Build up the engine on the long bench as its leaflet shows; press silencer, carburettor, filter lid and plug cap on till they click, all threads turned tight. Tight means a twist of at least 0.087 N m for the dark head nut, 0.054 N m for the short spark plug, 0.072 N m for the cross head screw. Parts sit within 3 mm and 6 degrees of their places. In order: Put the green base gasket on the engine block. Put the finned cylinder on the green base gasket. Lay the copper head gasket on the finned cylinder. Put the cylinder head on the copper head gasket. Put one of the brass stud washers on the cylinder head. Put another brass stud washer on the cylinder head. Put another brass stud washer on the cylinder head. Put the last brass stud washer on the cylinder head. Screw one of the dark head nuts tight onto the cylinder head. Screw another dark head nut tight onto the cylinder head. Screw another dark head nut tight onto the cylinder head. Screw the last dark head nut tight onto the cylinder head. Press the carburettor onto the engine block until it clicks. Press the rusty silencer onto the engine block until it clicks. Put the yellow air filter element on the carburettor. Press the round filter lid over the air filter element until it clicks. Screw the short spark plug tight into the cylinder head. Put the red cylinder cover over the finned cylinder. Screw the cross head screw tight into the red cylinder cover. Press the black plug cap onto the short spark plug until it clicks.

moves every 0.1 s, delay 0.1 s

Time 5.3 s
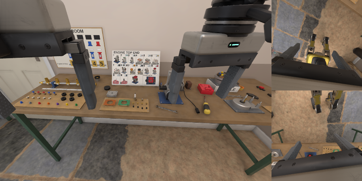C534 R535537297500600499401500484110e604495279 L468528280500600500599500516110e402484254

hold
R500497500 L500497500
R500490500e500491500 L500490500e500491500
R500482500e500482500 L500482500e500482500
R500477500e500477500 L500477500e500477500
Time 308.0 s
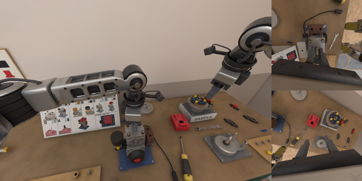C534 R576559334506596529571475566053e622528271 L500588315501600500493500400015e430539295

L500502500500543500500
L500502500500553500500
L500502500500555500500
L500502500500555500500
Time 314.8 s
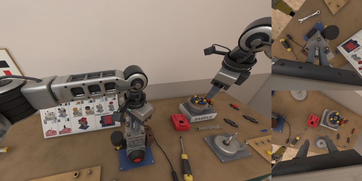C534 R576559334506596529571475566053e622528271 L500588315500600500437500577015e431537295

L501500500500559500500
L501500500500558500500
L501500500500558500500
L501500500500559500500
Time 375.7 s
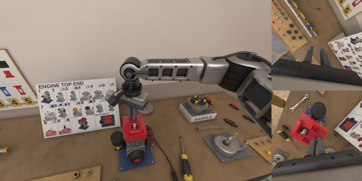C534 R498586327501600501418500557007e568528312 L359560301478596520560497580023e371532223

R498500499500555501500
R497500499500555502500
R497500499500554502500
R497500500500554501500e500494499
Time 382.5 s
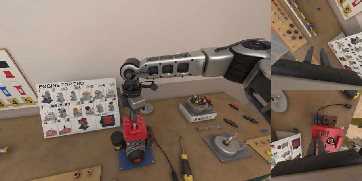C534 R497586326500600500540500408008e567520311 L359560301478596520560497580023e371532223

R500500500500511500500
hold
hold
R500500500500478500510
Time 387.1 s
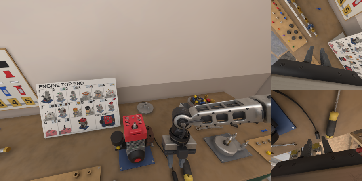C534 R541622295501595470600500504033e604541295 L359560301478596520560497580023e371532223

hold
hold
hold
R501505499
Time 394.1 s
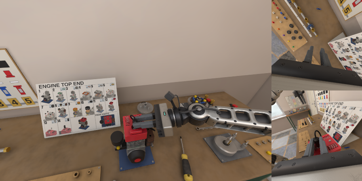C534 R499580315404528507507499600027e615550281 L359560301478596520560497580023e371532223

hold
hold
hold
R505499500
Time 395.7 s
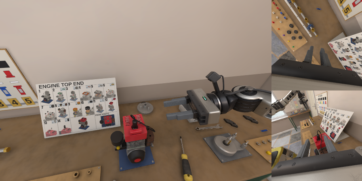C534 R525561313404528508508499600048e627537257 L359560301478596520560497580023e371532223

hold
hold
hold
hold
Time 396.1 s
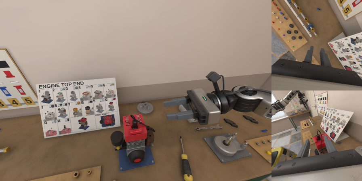C534 R525562313404528507507499600048e627537257 L359560301478596520560497580023e371532223

hold
hold
hold
hold
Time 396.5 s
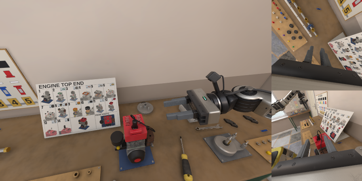C534 R525562313404528507507499600048e627537257 L359560301478596520560497580023e371532223

done
